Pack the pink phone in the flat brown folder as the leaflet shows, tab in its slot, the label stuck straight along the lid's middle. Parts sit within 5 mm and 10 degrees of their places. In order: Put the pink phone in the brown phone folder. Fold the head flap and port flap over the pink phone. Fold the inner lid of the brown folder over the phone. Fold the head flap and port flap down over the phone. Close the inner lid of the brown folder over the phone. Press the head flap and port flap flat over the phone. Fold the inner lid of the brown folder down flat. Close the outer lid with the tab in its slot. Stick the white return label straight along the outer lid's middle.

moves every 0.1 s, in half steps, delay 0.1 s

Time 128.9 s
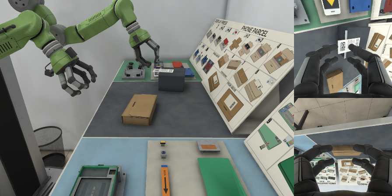C525 R449562405561579489517500598042t519471630i518529631m482529630r482471630e358530359 L505558467549587489585450482024t519520647i518480647m482480647r482520647e401528471

L503544501
L504530500t500495500i500505500m500505500r500495500
L504514498
L501502497t500495500i500505500m500505500r500495500
L502498499t500495500i500505500m500505500r500495500
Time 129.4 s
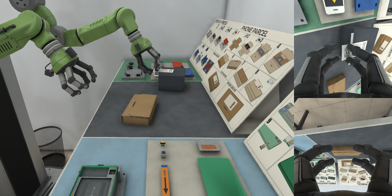C525 R449562405561579489517500598042t519471630i518529631m482529630r482471630e358530359 L506565467549587489585450482016t519516647i518484647m482484647r482517647e401529471

L504496498t500495500i500505500m500505500r500494500
L506496499t500495500i500505500m500505500r500494500
L506496499t500495500i500505500m500502500r500494500
L508496498t500495499i500501499m500501499r500494499
L508496498t500498499i500505498m500506498r500496498
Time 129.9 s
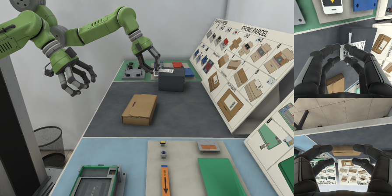C525 R449562405561579489517500598042t519471630i518529631m482529630r482471630e358530359 L507564466549587489585450482006t519509647i518486648m482486648r482512647e402529471

Lt500496498i500513495m500514495r500491496
Lt500493496i500520491m500520491r500486493
Lt500491496i500521491m500521491r500485493
Lt500491496i500515494m500514494r500485493
Li500511495m500511495
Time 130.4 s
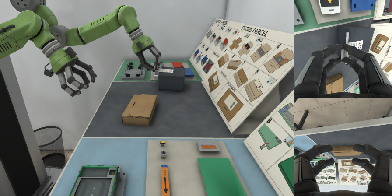C525 R449562405561579489517500598042t519471630i518529631m482529630r482471630e358530359 L508562466549586489584449481000t519507645i518493645m482494645r482508646e403528471

Lm500510496
L502500499
L504482498
L508462498
L514446497
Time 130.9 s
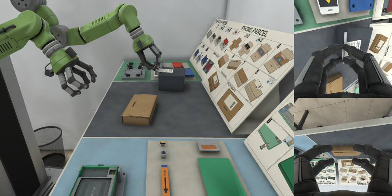C525 R449562405561579489517500598042t519471630i518529631m482529630r482471630e358530359 L509559466549587489585450482000t519506645i518494645m482494645r482506645e405528471

L515434494
L519428492500498500500
L514434483500490500500
L505456468497478504500
L493478454497464506500
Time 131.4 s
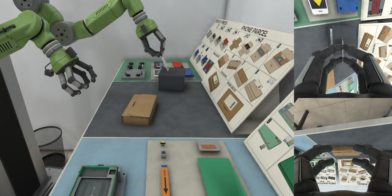C525 R449562405561579489517500598042t519471630i518529631m482529630r482471630e358530359 L513544462549587492586451488000t519506645i518494644m482494645r482506645e413524469

L486492444495456507500
L484498441495452507500t500491495i500510496
L483502439493450508500
L483502439493448508500
L481504440494448510500
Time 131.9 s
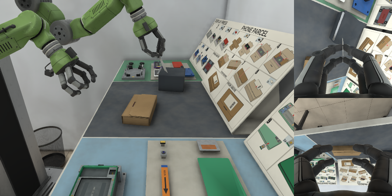C525 R449562405561579489517500598042t519471630i518529631m482529630r482471630e358530359 L509544448543590508586457528000t519505645i518494644m482494645r482506645e416522462

L483502439496450509500
L483502439495450507500
L483502439493450508500
L482504442493450508500
L483504439493450508500
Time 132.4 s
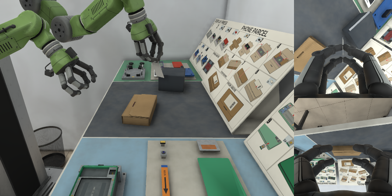C525 R449562405561579489517500598042t519471630i518529631m482529630r482471630e358530359 L505545434531593519570464562000t519505645i518494644m482494645r482506645e421518455

L482508437493450508500
L481512435494450510500
L479518432494450510500
L480522429493450508500
L479524427492450507500i500509497m500509496
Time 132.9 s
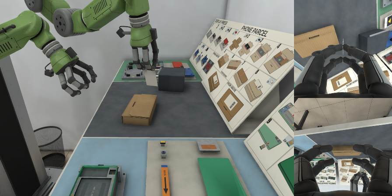C525 R449562405561579489517500598042t519471630i518529631m482529630r482471630e358530359 L499549416512596525534472590000t519505645i518494644m482494645r482506645e431511442

L481520440494458506500
L489510467
L496502493498494501500
hold
hold
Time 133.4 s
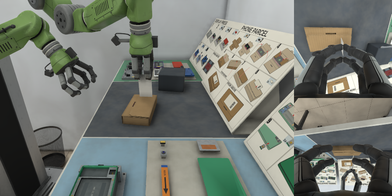C525 R449562405561579489517500598042t519471630i518529631m482529630r482471630e357530359 L497552407504597525517475595000t519505645i518494645m482494645r482506645e434509437

hold
L500512500498498501500
L500528496500496500500
L498532480
L493528467
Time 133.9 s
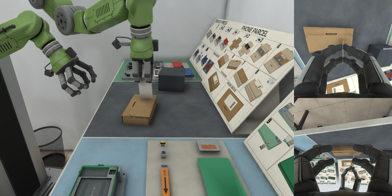C525 R449562405561579489517500598042t519471630i518529631m482529630r482471630e357530359 L497556406504597525515475596000t519505645i518493645m482494645r482506645e434510436

L493516474
L495506491497500499500
L497498499497500499500
hold
L498500501
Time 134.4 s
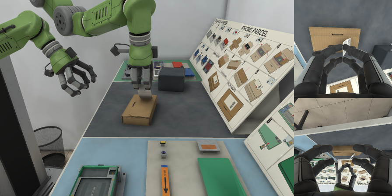C525 R449562405561579489517500598042t519471630i518529631m482529630r482471630e357530359 L496559402504597524515476596000t519505645i518493645m482494645r482506645e434510435

L498514488497502499500
L495528473496504500500
L493536470494502501500
L494532476491500500500
L496520489
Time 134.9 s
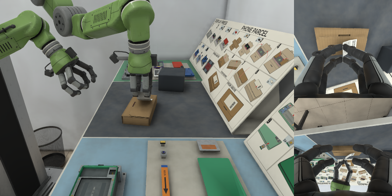C525 R449562405561579489517500598042t519471630i518529631m482529630r482471630e358530359 L495565397503598521517478596000t519505645i518493645m482494645r482506645e434510433

hold
hold
hold
L498500505t500490495m500508497
hold
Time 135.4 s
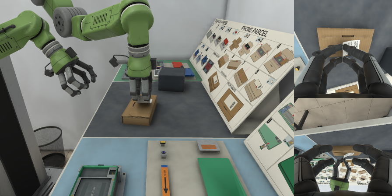C525 R449562405561579489517500598042t519471630i518529631m482529630r482471630e357530359 L495566396504598519517481597000t519505645i518493645m482494645r482506645e434511433

L498502505498500501500
L499504503496500502500
hold
hold
hold
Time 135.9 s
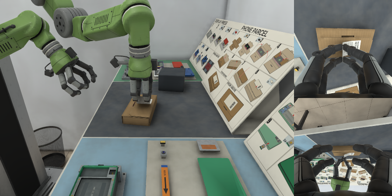C525 R449562405561579489517500598042t519471630i518529631m482529630r482471630e357530359 L495567397503598518517482597000t519505645i518493645m482494645r482506645e434511434

L496506502499504498500
L496512500499506498500
L495514498498506501500
L495512496496502500500
L497512495488500502500
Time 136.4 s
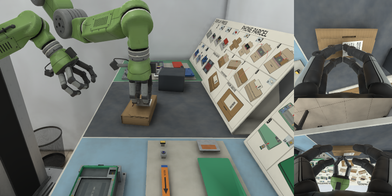C525 R449562405561579489517500598042t519471630i518529631m482529630r482471630e357530359 L495570396503599517520483597000t519505645i518493645m482494645r482506645e433512434

L498510496481500503500
L497510499486500503500
Li500511495m500509496
hold
hold
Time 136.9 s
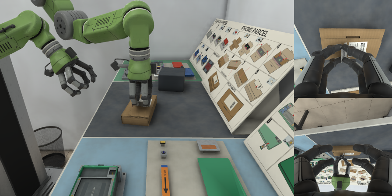C525 R449562405561579489517500598042t519471630i518529631m482529630r482471630e358530359 L495571395502600507520492598000t519504644i518492646m482493646r482506644e433514437

L497504504494500501500t500494496i500510496m500508496r500492496
L498502505488498502500t500498499i500503499m500503499r500497499
L499502510483498502500t500501500i500499500m500499500r500501500
L500504512480500504500t500501500m500499500
L500506513475500504500t500502500i500498500m500499500r500502500
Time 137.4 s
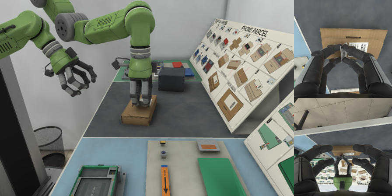C525 R449562405561579489517500598042t519471630i518529631m482529630r482471630e358530359 L495571395500600499519501598000t519505644i518491646m482491646r482506644e432515439

L500506513473500505500t500503500i500498500m500498499r500503500
L499508514471500505500t500507501i500494501m500494500r500507501
L499510514471500505500t500510502i500491501m500492500r500510502
L500510512473500505500t500509502i500491501
L499508510478500505500i500494500
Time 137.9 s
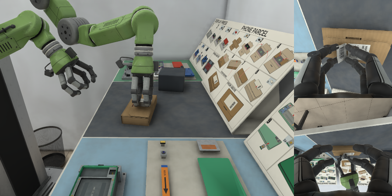C525 R449562405561579489517500598042t519471630i518529631m482529630r482471630e357530359 L495572397495596473518527595018t519514646i518480647m482484646r482515646e430520449

L498504505485500501500t500504501i500497500r500503501
L497506504t499505501
L498506501498500501500t499507502r500504501
Lt499507503r500505502
Lt500508503i500499500r500506502
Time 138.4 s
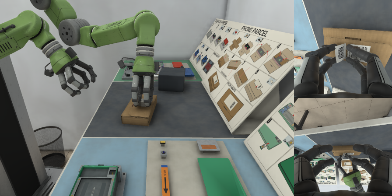C525 R449562405561579489517500598042t519471630i518529631m482529630r482471630e358530359 L495572398494594467518534592019t518514645i518479646m482482646r482515645e430521451

Lt500509503
Lt500513503i500496500m500496500r500510502
L497506499t500520503i500490501m500491501r500517502
L497506499504500498500t500525502i500490500m500488500r500522501
L497508499506500499500t500525501i500494500m500491500r500522501
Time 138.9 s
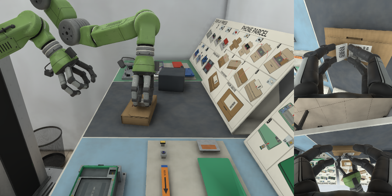C525 R449562405561579489517500598042t519471630i518529631m482529630r482471630e357530359 L495571397494594467518533593034t518522646i518472647m482475647r482523646e430521450

L495512498509500500500t500523501m500495500r500519501
L495514498509500500500t500519501r500515501
L496514500509500500500t500511502i500502500m500501500r500507501
L496514500509500500500t500495501i500510498m500510498r500491499
L495514498509500500500t500484498i500522494m500522494r500478495
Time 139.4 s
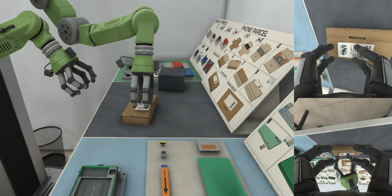C525 R449562405561579489517500598042t519471630i518529631m482529630r482471630e358530359 L495571395495596474518526595046t518533645i518471647m482471646r482533646e431520448

L494514497508500498500t500476494i500531488m500531488r500466489
L494510494506500499500t500501502i500492502m500491502r500505502
L496502493506500499500t500512504
Lt500517505i500477507r500521506
Lt500515503
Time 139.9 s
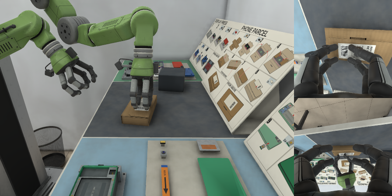C525 R449562405561579489517500598042t519471630i518529631m482529630r482471630e358530359 L495572394496598481519520596029t518522645i518477646m482476646r482522645e431519445

L497508506502500499500t500513502r500508501
Lt500512502r500507502
Lt500512502r500507502
L498508505r500507502
L497502504504500500500t500511503
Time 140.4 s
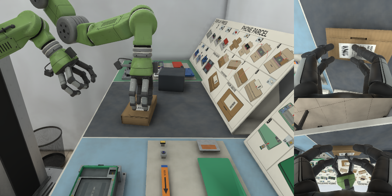C525 R449562405561579489517500598042t519471630i518529631m482529630r482471630e358530359 L495572394497598482519518596042t518529646i518470647m482471647r482528646e431518445

L497494504511500499500r500507501
L499494514515500499500r500506501
L503494526519500497500t500504500r500499500
L502498533519500497500t500495499r500496500
L502506533518500495500t500492498r500496499
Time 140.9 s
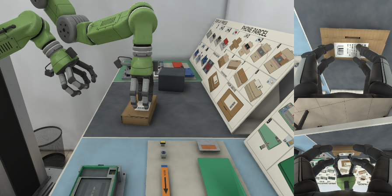C525 R449562405561579489517500598042t519471630i518529631m482529630r482471630e358530359 L495571397499600493519507598052t518538648i518470647m482471647r482534647e432517443

L501512522512500498500r500497499
L501514511t500496499
L501514502
L499514503
L497516504
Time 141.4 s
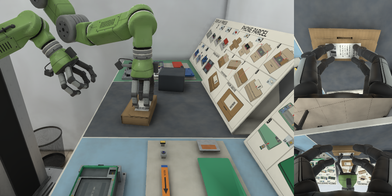C525 R448562405561579489517500598042t519471630i518529631m482529630r482471630e358530359 L496573401500600500519500598043t518530647i518471646m482471646r482530646e432517443

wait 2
L497516504m500499501
Lr500499501
Lt500499500m500498501
Li500499501
hold
L496512502
L496492502i500499501
L497466504t500503500i500496501m500495501r500503501
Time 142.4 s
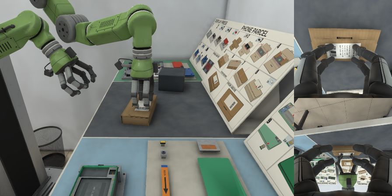C525 R449562405561579489517500598042t519471630i518529631m482529630r482471630e358530359 L496572401500600500519500598043t518529646i518470647m482470647r482529647e431517443

L495442507500502500500t500508500i500491500m500491500r500508500
L491430516500506500500t500508500i500493499m500493499
L481428533500512500500
L477426549500516500500
L474428557500518500500
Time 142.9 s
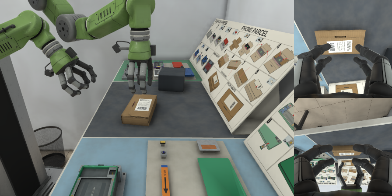C525 R449562405561579489517500598042t519471630i518529631m482529630r482471630e357530359 L494558406501600500525500597058t518537646i518463646m482462646r482537647e431516444

Re501502502 L477434554501518502500e480466527
L485458535501512502500
L492482515
hold
hold
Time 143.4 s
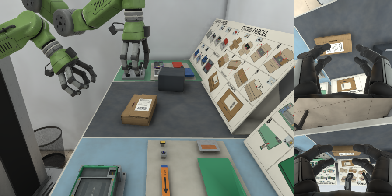C525 R449562405561579489517500598042t519471630i518529631m482529630r482471630e358530359 L490547415501600499534500594059t518538646i518462646m482462646r482537647e427512450

hold
hold
hold
hold
hold
hold
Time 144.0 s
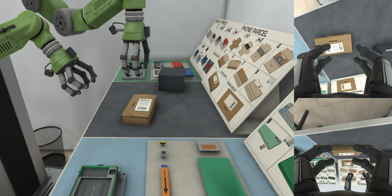C525 R449562405561579489517500598042t519471630i518529631m482529630r482471630e358530359 L490547415500600500534500594059t518538646i518462646m482462646r482537647e427512449

hold
hold
hold
hold
hold
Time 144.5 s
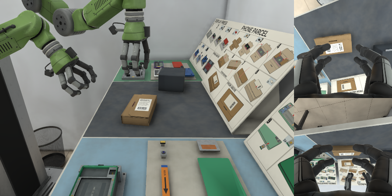C525 R449562405561579489517500598042t519471630i518529631m482529630r482471630e358530359 L490547415500600500534500594059t518538646i518462646m482462646r482537647e427512449

done
